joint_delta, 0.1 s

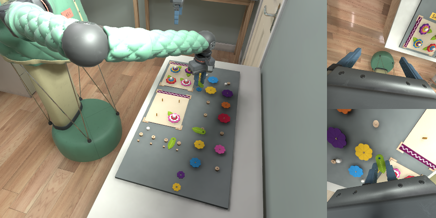R joints 105 36 -117 96 -80 70 107, 833 -162 61, 1 0 -100, -78 -62 -1, 23. L joints 94 49 -84 119 -84 96 -110, 668 178 208, 0 0 -100, 0 -100 0, 110. Torso joints 581. Camera 838 -1006 739, -14 68 -72, 98 21 0

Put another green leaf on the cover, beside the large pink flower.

R514554487556490500525499 L500500500499500500500500
